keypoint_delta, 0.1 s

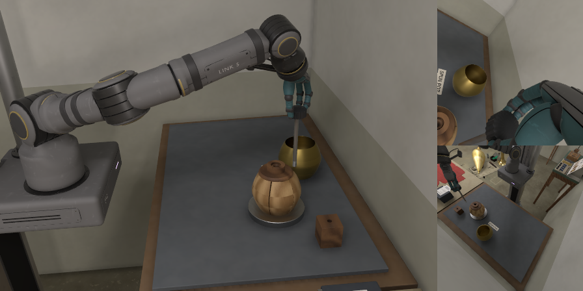R 155 372 873, 0 100 0, 59 0 81, 35, tips 13 15 104, 19 61 105, 4 62 105. Base. Camera 694, -2 46 89, 100 5 0

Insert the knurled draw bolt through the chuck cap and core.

R483500519516501509485501492t503527492i499482495m500489497 B500500500
